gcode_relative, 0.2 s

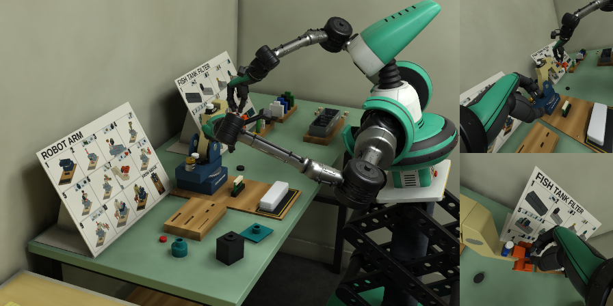R 581 17 179, 2 -2 -100, 94 -33 2, 6, tips 14 36 125, 24 55 125, 6 58 126, -10 43 56, -22 41 51. L 448 412 231, 8 -52 -85, -70 58 -42, 27, tips 14 -26 125, 24 -68 125, 7 -68 125, -10 -40 66, -22 -39 59. Base. Camera -161 1858 910, 35 -84 -41, -92 -39 2

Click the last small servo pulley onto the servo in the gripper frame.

T1 G91 G1 X-0.2 Y-3.0 Z0.2 A0.0 B0.0 C0.0 S0.0
T2 G91 G1 X0.0 Y0.0 Z0.0 A0.0 B0.0 C0.0 S27.8
